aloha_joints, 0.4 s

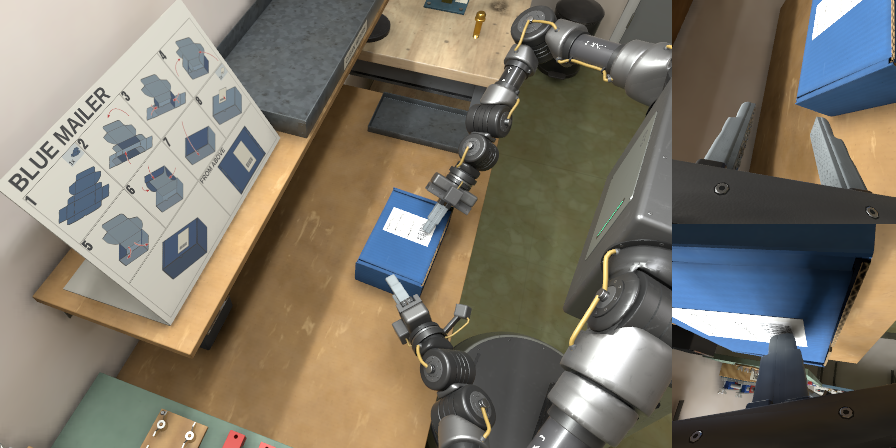R joints 76 34 -118 117 -9 -19 44, 431 -25 93, 18 74 -65, -93 -8 -35, 0. L joints 16 64 -75 133 29 -17 -41, 415 200 152, 75 -61 -25, -34 -3 -94, 50. Torso joints 771. Base. Camera 269 705 1073, 29 -52 -80, -87 -50 0
[0.286, 1.119, -1.317, 2.319, 0.505, -0.299, -0.710, 0.46, 1.325, 0.592, -2.058, 2.043, -0.158, -0.330, 0.768, 0.00, 0.771, 0.000, 0.000, 0.000]

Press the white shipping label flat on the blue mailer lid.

[0.288, 1.120, -1.317, 2.320, 0.503, -0.300, -0.708, 0.46, 1.361, 0.599, -2.049, 2.075, -0.198, -0.338, 0.810, 0.00, 0.770, 0.000, 0.000, 0.000]
